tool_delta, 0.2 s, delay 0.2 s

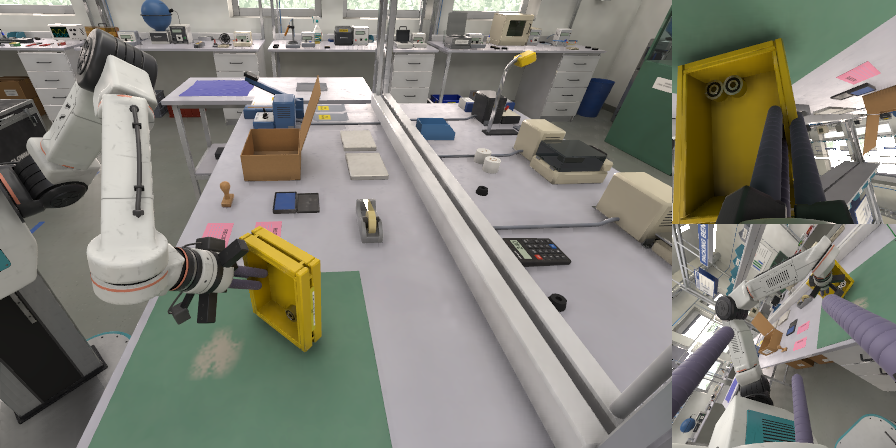R -599 246 271, 82 7 57, 56 12 -82, 116. L -145 458 461, 47 67 58, -78 0 63, 12. Camera 576, 1 58 81, 100 -2 0

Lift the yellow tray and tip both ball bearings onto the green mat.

R500500500500500500500 L517502496517471512488
